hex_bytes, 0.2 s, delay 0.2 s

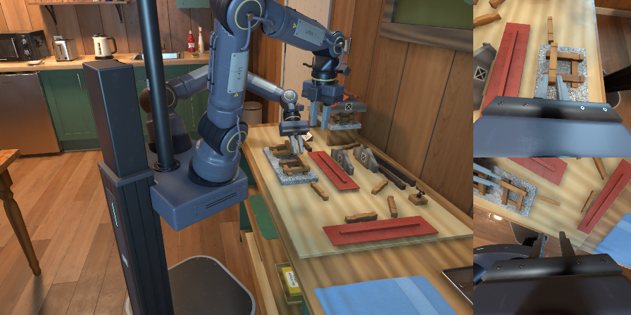R 240 328 885, 0 100 0, 62 0 -78, 29. L 232 526 1113, 10 72 -69, -99 0 -16, 15. Base. Camera 610, -1 44 90, 100 1 0

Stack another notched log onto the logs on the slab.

800800800800800800BC47BB7FF821800800800FFF800800800
